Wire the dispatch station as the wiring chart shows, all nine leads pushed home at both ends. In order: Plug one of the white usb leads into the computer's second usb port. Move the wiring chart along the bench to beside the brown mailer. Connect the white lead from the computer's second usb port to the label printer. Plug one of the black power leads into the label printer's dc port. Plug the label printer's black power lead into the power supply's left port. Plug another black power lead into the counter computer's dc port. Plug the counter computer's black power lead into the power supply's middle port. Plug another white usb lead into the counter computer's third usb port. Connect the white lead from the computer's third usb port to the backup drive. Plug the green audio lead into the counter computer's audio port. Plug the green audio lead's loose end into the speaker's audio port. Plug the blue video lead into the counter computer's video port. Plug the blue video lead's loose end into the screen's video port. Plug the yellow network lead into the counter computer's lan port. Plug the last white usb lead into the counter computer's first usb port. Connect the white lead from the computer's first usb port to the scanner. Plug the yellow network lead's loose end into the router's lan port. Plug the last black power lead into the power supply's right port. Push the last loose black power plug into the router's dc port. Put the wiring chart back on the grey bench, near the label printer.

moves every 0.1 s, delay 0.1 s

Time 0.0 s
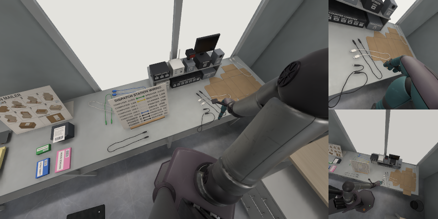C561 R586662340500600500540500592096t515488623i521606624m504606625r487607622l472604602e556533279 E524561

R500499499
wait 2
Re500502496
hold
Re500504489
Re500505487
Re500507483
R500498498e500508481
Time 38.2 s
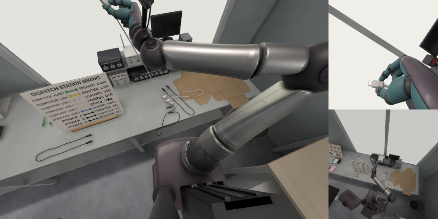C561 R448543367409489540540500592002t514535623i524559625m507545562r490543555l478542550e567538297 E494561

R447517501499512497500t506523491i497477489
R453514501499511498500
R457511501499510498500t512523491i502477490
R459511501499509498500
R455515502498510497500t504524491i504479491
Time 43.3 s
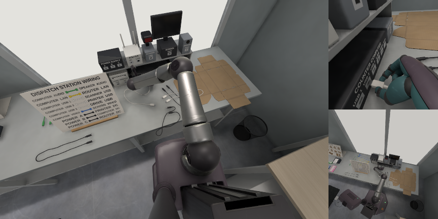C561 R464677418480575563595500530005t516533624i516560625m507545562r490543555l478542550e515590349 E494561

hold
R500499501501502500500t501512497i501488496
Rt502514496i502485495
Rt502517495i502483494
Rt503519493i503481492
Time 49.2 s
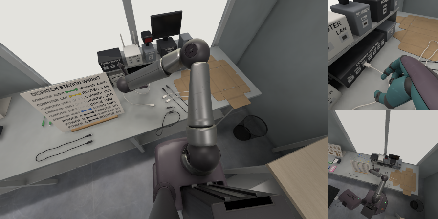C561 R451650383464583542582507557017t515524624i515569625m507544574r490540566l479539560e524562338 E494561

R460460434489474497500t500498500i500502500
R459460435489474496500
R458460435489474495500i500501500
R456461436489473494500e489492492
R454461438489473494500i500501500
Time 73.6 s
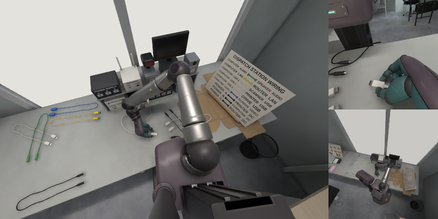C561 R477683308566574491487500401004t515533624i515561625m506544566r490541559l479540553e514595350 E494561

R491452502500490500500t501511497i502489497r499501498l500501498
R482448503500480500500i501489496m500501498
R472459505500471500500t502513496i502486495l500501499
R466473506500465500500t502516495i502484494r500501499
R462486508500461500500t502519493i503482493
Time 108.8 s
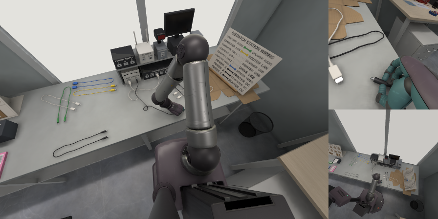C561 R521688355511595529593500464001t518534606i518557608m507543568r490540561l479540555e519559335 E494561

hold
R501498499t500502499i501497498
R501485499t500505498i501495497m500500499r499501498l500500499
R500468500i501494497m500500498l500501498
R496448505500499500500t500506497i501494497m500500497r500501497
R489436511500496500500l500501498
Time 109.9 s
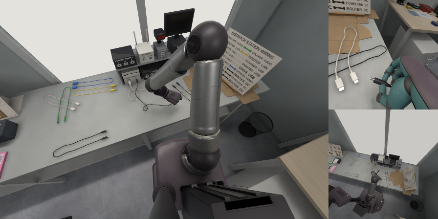C561 R508660367506595529598500478000t518535606i519556608m507545563r490543556l478542551e523545322 E494561

R444468552500480500500t502514492i502488492
R444469552500480500500
R444470553500480501500
R444470553500479501500
R444470552500479501500
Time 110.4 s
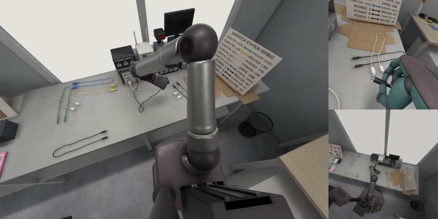C561 R488649385499596529600500502000t518535606i519556607m507545563r490543556l478542551e517549325 E494561

R445471551500480500500
R448472549501481500500
R455476543501484500500
R464480534501487500500
R478487522501491500500
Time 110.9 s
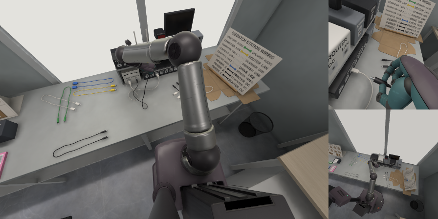C561 R468639404492596527597500526000t518535606i519556607m507545563r490543556l478542551e510557330 E494561

R488492511
Rt502509495i502491495m500500499r500501499
Rt501505498i501495498
Ri501495497
R501499499500500501500
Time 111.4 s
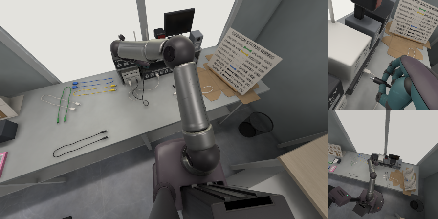C561 R463637408491596528595500532001t518535606i519556608m507545562r490543556l478542551e508558331 E494561

hold
R502499499
hold
hold
hold
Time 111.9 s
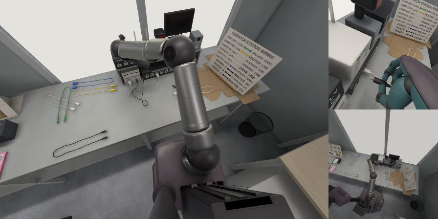C561 R463637408490596527595501532001t518535606i519556608m507545562r490543556l478542551e508558331 E494561

hold
B499503500
B496513500
B491528500
B486542500
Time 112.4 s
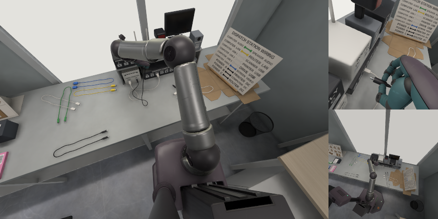C561 R463637408490596527595501532001t518535606i519556608m507545562r490543556l478542551e505558330 E494561

B483552500
B482556500
B483554500
B485547500
B489535500
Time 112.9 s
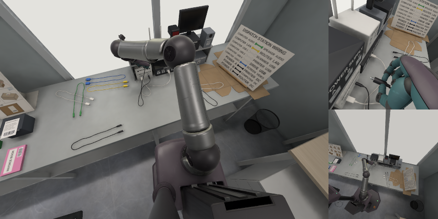C561 R464637408490596527595500532001t518535606i519556608m507545562r490543556l478542551e509558331 E494561

B494520500
hold
hold
hold
hold
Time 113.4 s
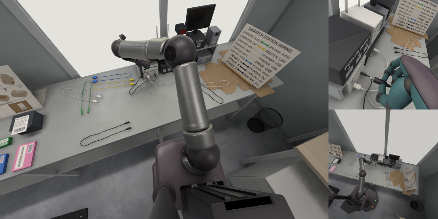C561 R464637408490596527595501532001t518535606i519556608m507545562r490543556l478542551e509558331 E494561

hold
hold
hold
hold
R501499499
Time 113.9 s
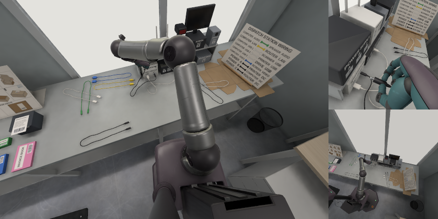C561 R463637408490596527595501532001t518535606i519556608m507545562r490543556l478542551e508558331 E494561

hold
hold
hold
hold
hold
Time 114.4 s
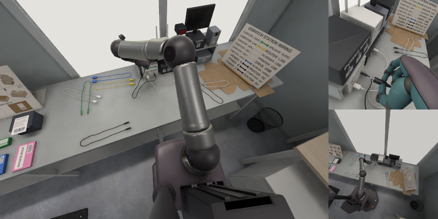C561 R463637408490596527595501532001t518535606i519556608m507545562r490543556l478542551e508558331 E494561

hold
hold
R503505494
R504511491
R503513495
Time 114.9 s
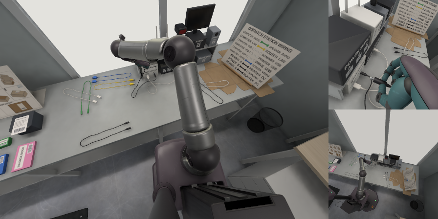C561 R463637408490596527595501532001t518535606i519556608m507545562r490543556l478542551e509558331 E494561

R501512502
R500508505
hold
R500501501
hold
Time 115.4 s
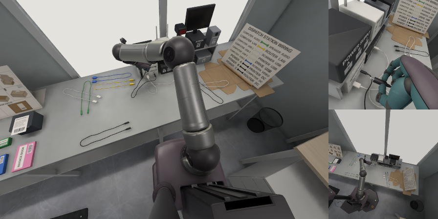C561 R463641408490596527595501532001t518535606i519556608m507545562r490543556l478542551e508559332 E494561

hold
hold
R499499505501500500500
R497498511
R495498517
R493497520
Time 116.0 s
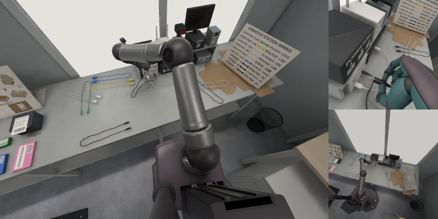C561 R462641411490596528595500532001t518535606i519556608m507545562r490543556l478542551e507561333 E494561

R493497520
R494497519
R495498517
R496498514
R497499511
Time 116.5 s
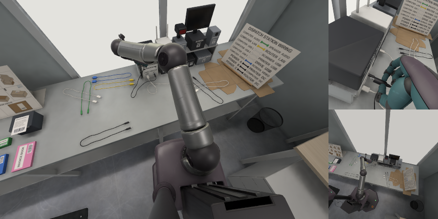C561 R460641419490596528595500532001t518535606i519556608m507545562r490543556l478542551e503567336 E494561

R497499508
R498498506
R499498504
R500498503t501507497i501494497
Rt501508496i501492496
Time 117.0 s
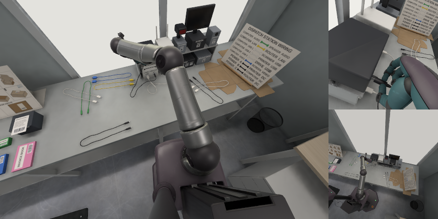C561 R459640421490596528595500532001t518535606i519556608m507545562r490543556l478542551e501570337 E494561

Rt502510495i501491495
Rt502511494i502490494
Rt502512494i502489494
Rt503513493i503487493
hold
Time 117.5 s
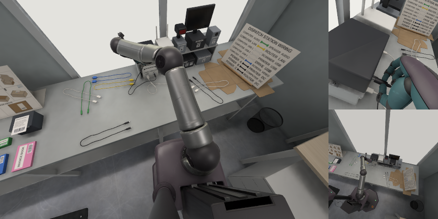C561 R458640421490595528595500532000t517535606i519556608m507545562r490543556l478542551e501570337 E494561

R501498501t503515491i503485491m500500501
R500498503t503519488i504482487
R499498506t503520488
R498498508t504521487i505481486
R497498509
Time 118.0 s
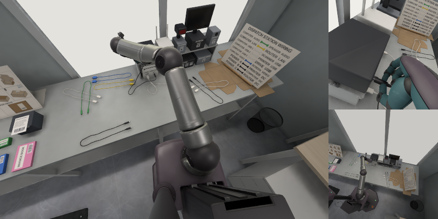C561 R458640422490596528595500532000t517536606i519556608m507545563r490543556l478542551e501571338 E494561

R497498510501500500500
R497498511
hold
R498498507t504520488i505480486
hold
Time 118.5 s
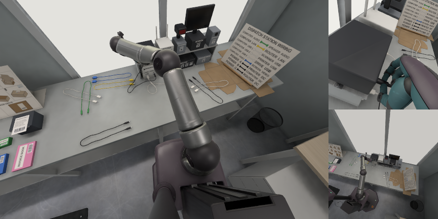C561 R457640424491595528595500532000t515536605i518556608m507545563r490543556l478542551e499574339 E494561

hold
hold
hold
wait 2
R501499500
R504499496
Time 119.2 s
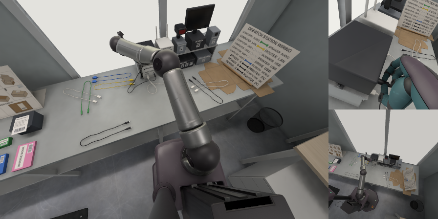C561 R457640424491595529595500531000t514537605i518556608m507545563r490543556l478542551e499574339 E494561

R504499495
hold
hold
Rt504517490i504483489m500500499
Rt503513493i503487492l500500499
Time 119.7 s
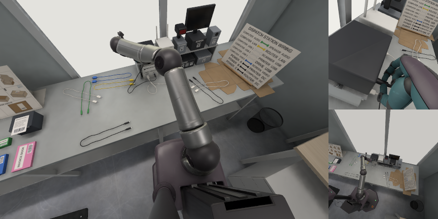C561 R458640422490595529595500532000t516536606i519556608m507545563r490543556l478542551e501571337 E494561

Rt503515491i503485490
Rt502512493i503488492l501500500
Rt501504498i501496498l500500501
Rt500499500i500501500
Rt500497500i500503500
R502500498t500495501i499505500
Rt500492500i499509499m500499505r500498504l501498503
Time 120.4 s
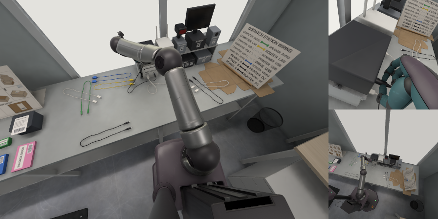C561 R458640422491595529595500532005t516532606i518559608m507545562r490544556l478542551e501571337 E494561

Rt500495500i499507499m500499506r500499504l501498505
Rt501499500i500503500m499500506r500498506l501499503
R502497497t501502500m499500506r500499503l501498503
R506488488m500500505r500500502l501498503
R513478477m500499505r500500502
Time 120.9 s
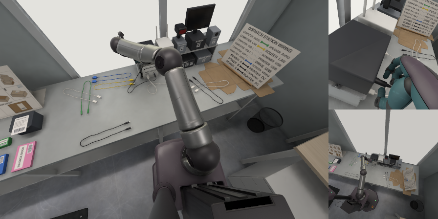C561 R458640422491595529595500532011t517529607i518565608m506544570r490541562l479539556e501570337 E494561

R533476471501498501500
R553483471502496501500r500500502l500500501
R571499479503493501500r500500502
R580513487503492501500l500501501
R583523494504491502500
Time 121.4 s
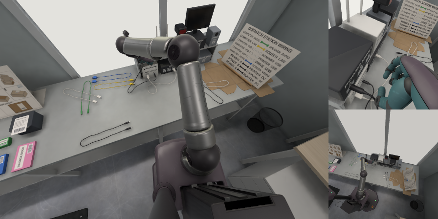C561 R474635414488594531593500536010t517529606i518565608m506543574r490541564l479538558e518553330 E494561

R583528498504491502500r500499501l500501501
R584530500504490502500e542482484
R584530500504490502500r500499501
R584530500504491503500
R584531500504491503500
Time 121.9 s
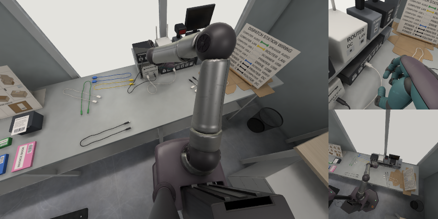C561 R505646414482592534588499548010t517529606i518565608m506543574r490540566l478539559e535546324 E494561

R584531501504491503500
R583532501504491503500
R583533500504491503500
R581536500503491503500e547517504
R575541500503491503500e557527508
